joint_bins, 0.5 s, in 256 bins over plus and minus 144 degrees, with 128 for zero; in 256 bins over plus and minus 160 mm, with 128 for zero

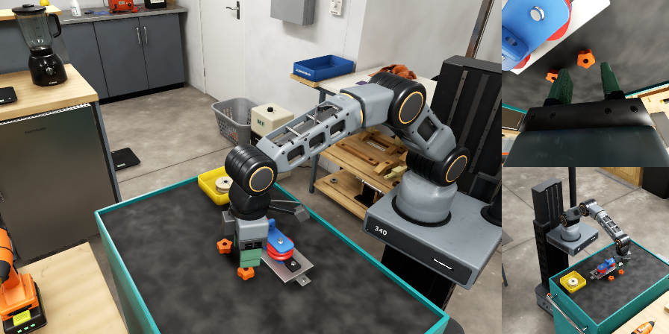R joints 13 41 65 0 71 18, 621 -130 73, 5 -1 -100, 51 86 2, 48. Torso joints 503. Base. Camera 975 249 598, -59 -61 -54, -72 69 0

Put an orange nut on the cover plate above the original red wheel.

128 130 126 128 130 115 130 128 128 128 128
